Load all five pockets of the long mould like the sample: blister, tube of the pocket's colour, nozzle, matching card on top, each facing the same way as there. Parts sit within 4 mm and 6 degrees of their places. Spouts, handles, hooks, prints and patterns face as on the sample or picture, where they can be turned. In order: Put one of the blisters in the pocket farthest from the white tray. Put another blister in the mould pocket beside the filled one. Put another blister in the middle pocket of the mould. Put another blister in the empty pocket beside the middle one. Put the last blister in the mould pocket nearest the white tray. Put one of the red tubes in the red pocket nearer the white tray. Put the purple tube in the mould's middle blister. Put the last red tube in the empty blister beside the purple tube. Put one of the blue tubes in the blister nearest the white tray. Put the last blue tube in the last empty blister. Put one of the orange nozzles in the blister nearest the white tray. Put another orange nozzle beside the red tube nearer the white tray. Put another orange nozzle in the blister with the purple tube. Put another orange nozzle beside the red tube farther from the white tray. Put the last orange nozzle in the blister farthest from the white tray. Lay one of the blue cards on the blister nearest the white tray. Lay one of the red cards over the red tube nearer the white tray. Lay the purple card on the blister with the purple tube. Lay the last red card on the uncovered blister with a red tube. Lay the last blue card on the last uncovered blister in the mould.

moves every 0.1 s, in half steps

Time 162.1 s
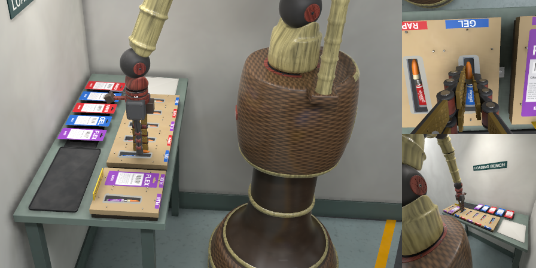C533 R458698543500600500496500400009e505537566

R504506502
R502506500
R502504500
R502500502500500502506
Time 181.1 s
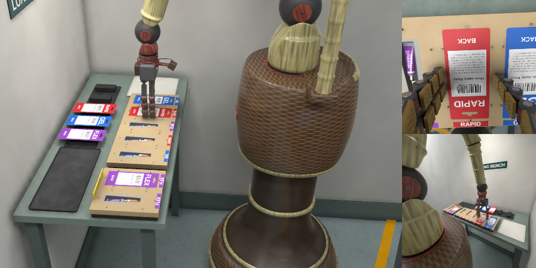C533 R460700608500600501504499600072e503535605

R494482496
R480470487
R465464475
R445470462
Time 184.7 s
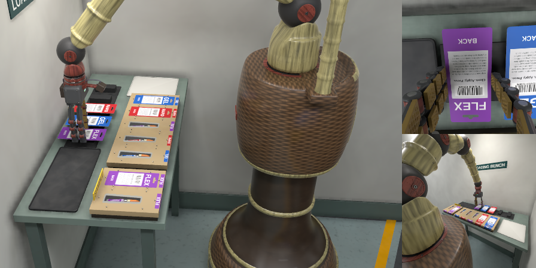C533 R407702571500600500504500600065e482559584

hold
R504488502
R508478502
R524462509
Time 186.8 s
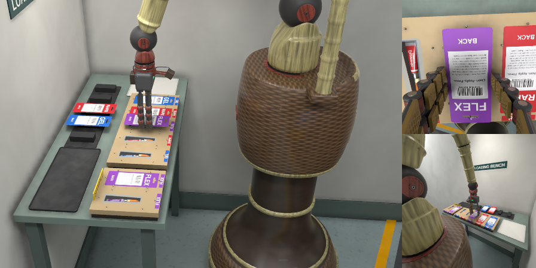C533 R459697586500600500504500600064e504533592

R502504502
R502508502
R502508500
R502504500
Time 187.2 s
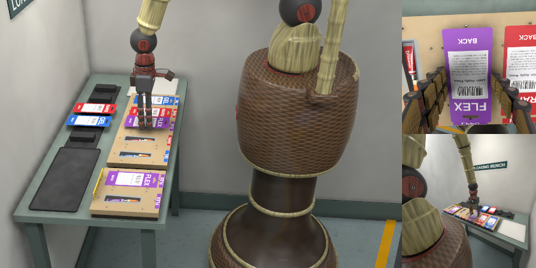C533 R459699586500600500504500600064e503535592

R500500502498500500508
hold
R502498502
hold
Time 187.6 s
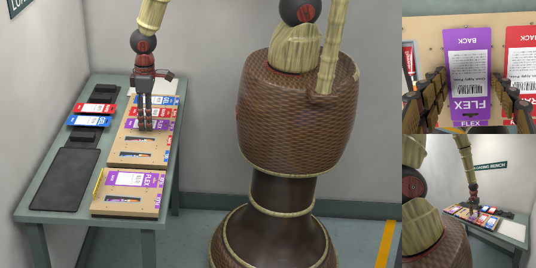C533 R459700586500600500504500600069e502535592

hold
hold
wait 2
R498488504
R492480506500500502503
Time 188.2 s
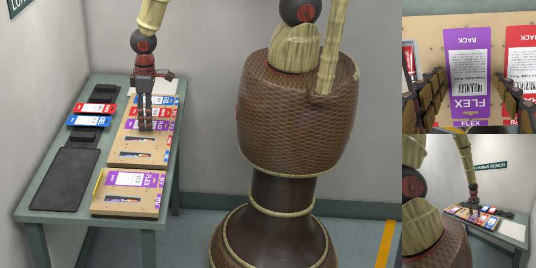C533 R459699587500600500504500600073e502535592

R475468515
R459462527
R437472540
R420486547500498498500
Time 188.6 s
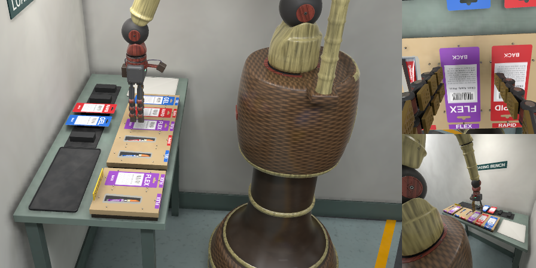C533 R450693592499600499504501600076e502533596

R410494553
R408496555
R410498555
R410496555
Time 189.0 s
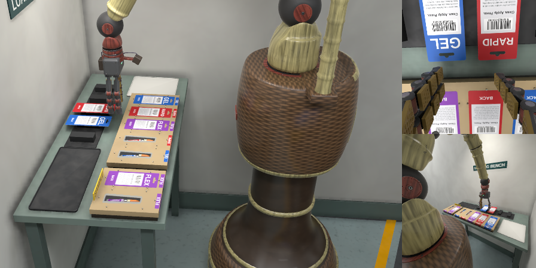C533 R430693603501600499503501600076e494541602

R416496551502498502500
R427500544
R443506534
R457510527
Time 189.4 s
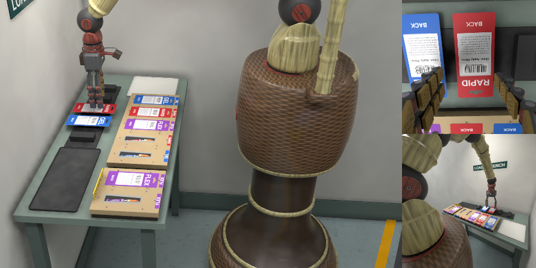C533 R413694612501600500502500600076e487549607

R473510517
R488506510
hold
R500496500500500502500
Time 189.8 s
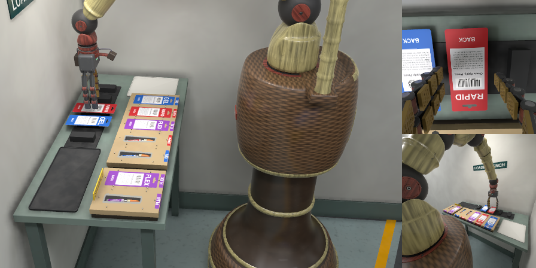C533 R409696615500600500502500600076e484553609

hold
R502498500
hold
R502504500
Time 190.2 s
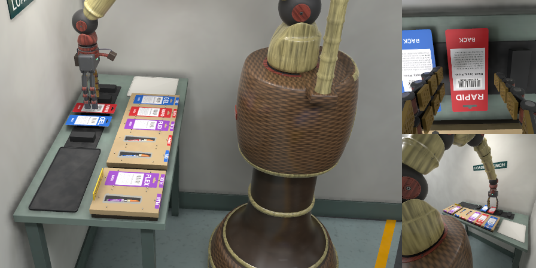C533 R409696615500600500502500600076e484553609

R502512500
R502522500
R502526500
R502520500
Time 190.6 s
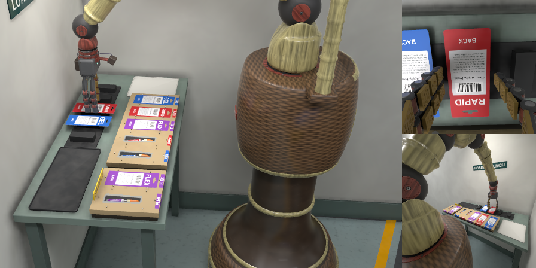C533 R409701615500600500502500600076e483556609

R502508500
hold
hold
hold
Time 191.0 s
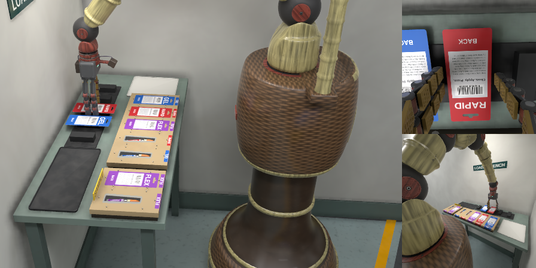C533 R409702615500600500502500600076e482557609

R502498502500500500488
hold
hold
hold
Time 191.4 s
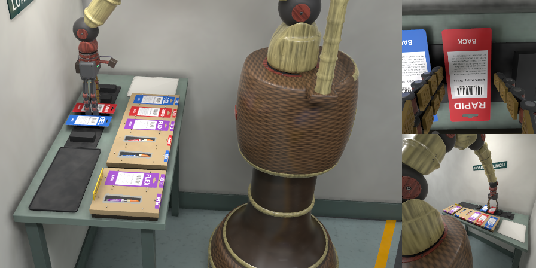C533 R409702615500600500502500600074e482557609

R502496500
hold
hold
hold
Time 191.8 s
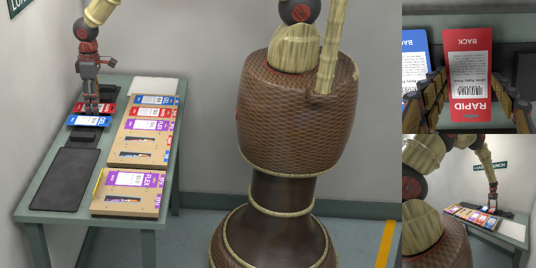C533 R409702615500600500502500600065e482557609

hold
hold
R504488498
R508478494
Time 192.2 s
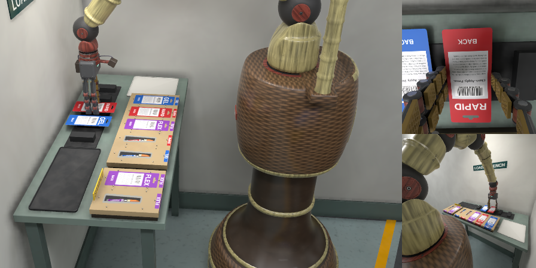C533 R409701614500600500502500600065e482556609

R521462483
R535452467
R554458446
R568472432500502500500
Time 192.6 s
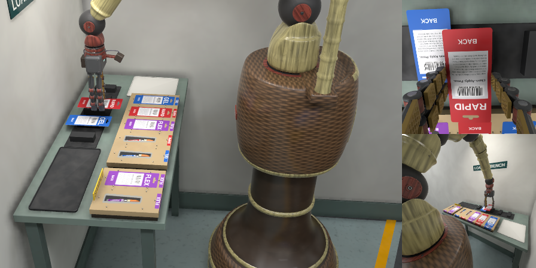C533 R418693606499600500502500600065e488547604

R574486424
R577494422
R579498422
R579498422
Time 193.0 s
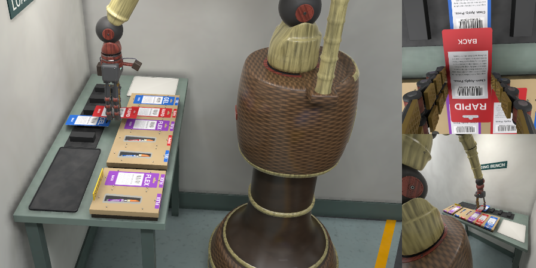C533 R435692588499600501503499600065e496539595

R579496422
R576496424498502498500
R572500430
R564504438
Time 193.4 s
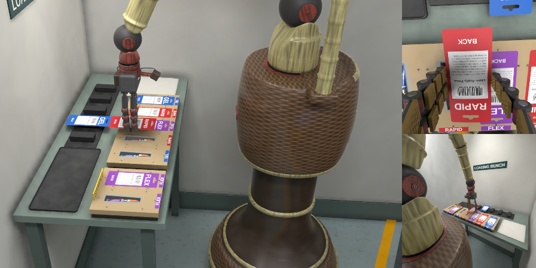C533 R450693572499600500504500600065e503534585

R552512450
R539518463
R523516477
R514512488
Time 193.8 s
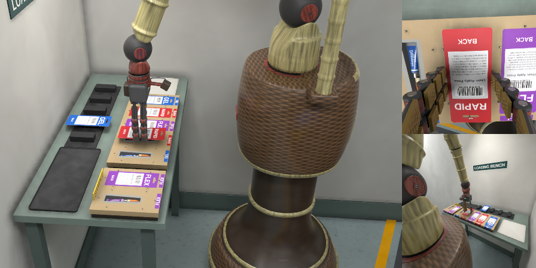C533 R457697565500600500504500600065e505535579

hold
hold
hold
hold
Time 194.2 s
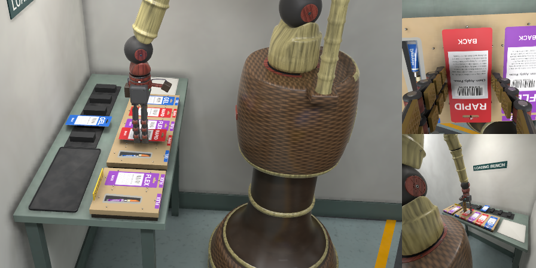C533 R458697565500600500504500600065e505535579

R502500502
R502504502
R502506502
R502508502
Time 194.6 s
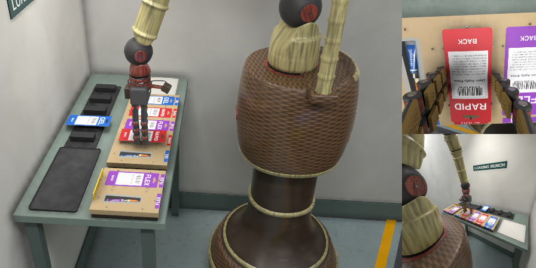C533 R458699565500600500504500600065e504536579

R502506502
R502502502500500502508
hold
R502496502500500500500
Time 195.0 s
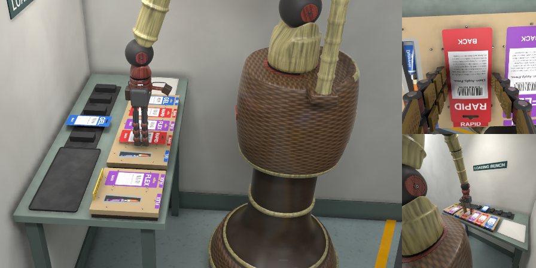C533 R458700565500600500504500600065e503537578

hold
hold
hold
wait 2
R500488502
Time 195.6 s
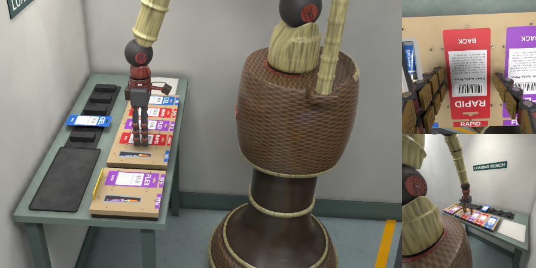C533 R458700565500600500504500600073e503537578

R494480506
R477468515500500500503
R459464527500500500503
R435472540500500500503
